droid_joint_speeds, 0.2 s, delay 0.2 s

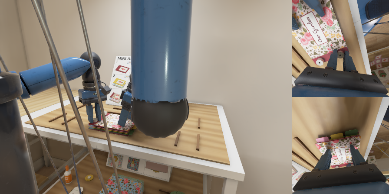R joints -23 -12 116 18 -95 -64, 335 -33 44, 0 34 -94, -100 1 0, 60. L joints -30 -15 121 0 -106 86, 303 89 43, 0 0 -100, -84 55 0, 22. Torso joints 714. Base. Camera -222 -291 316, 92 29 -28, 30 -95 1

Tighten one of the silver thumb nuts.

[0.00, 0.00, 0.00, 0.00, 0.00, 0.00, 0.37, 0.00, -0.01, 0.00, 0.00, 0.01, -2.16, 0.82, 0.000, 0.000, 0.000, 0.00]
